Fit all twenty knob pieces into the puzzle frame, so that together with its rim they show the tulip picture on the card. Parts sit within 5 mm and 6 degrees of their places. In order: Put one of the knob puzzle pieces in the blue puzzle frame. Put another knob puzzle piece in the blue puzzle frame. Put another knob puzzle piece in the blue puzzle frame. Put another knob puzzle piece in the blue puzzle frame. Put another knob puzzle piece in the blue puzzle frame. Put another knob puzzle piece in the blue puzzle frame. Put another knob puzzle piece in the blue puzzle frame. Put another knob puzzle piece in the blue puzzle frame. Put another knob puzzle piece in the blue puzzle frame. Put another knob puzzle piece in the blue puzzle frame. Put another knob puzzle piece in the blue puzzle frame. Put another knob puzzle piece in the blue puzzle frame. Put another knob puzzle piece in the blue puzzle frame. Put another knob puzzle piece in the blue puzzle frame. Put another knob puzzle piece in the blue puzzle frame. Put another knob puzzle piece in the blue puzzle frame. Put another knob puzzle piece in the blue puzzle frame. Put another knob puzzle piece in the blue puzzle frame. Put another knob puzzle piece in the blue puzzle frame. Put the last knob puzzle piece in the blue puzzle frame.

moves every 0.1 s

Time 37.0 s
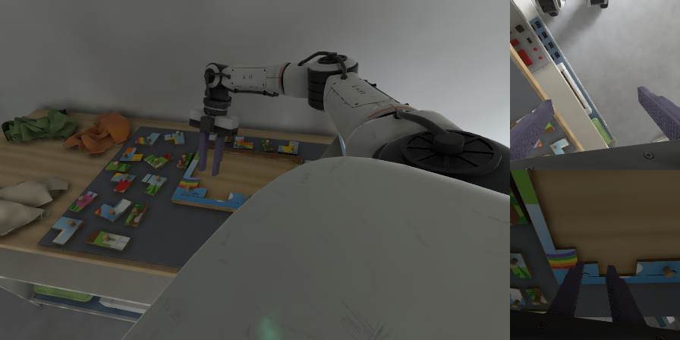C545 R470626380483592466590501456034e536548357 L413571262500600500449500414128e402511188 E440544

R552501532512509493500
R553502532512509492500
R554502533512509492500
R554501533512509492500
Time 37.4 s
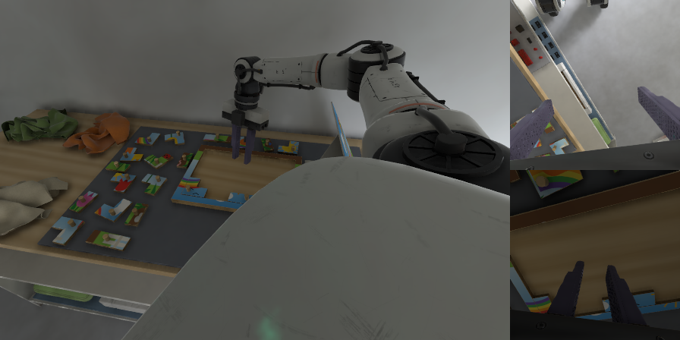C545 R494627394490599486583500443034e554543355 L413571262500600500449500414128e402511188 E440544

R553501533512510491500
R554502533512510490500
R554501532511509490500
R554499532511509490500
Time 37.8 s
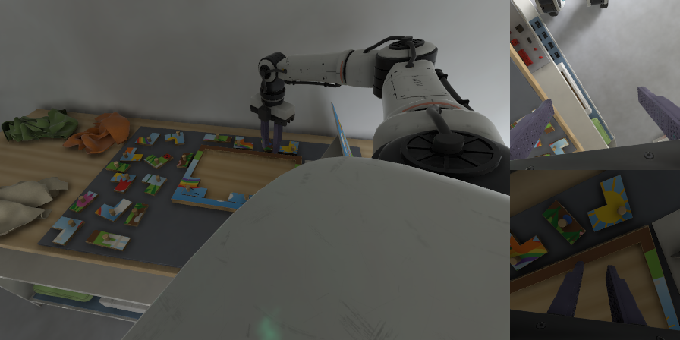C545 R518627408504600504573500432034e564541352 L413571262500600500449500414128e402511188 E440544

R550502530510508491500
R543507526509507491500
R533511520507506493500
R521513513504504495500
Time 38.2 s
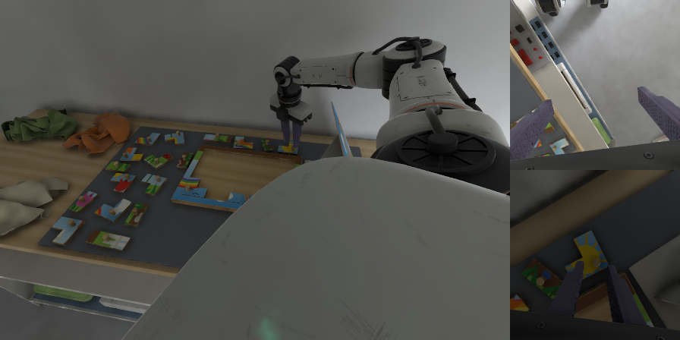C545 R536630419517598515566500425034e567541351 L413571262500600500449500414128e402511188 E440544

R511510507502502497500
hold
hold
hold
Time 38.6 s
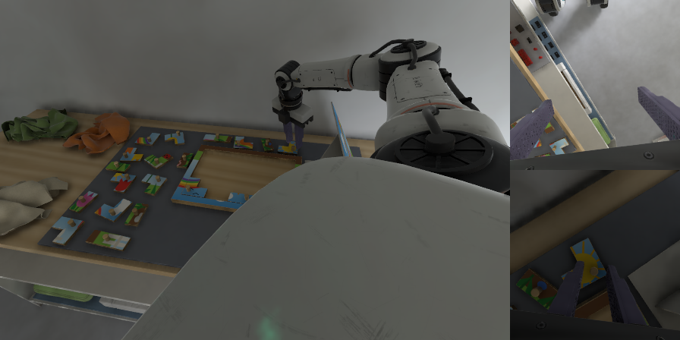C545 R537632420518597515565500424034e566541352 L413571262500600500449500414128e402511188 E440544

hold
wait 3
R500507500
R500514500500500500493
R500514500
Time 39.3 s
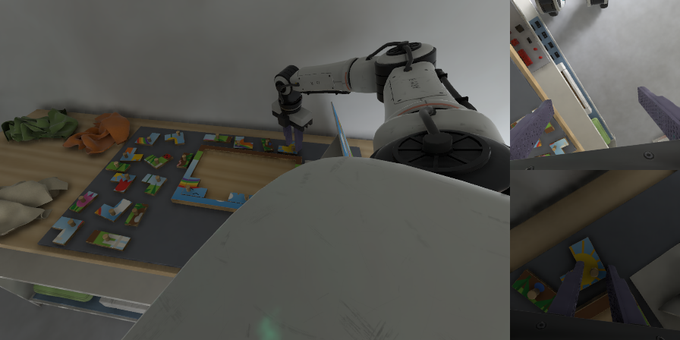C545 R537636420518597515565500424034e565542352 L413571262500600500449500414128e402511188 E440544

R500509500
R500504500
hold
hold
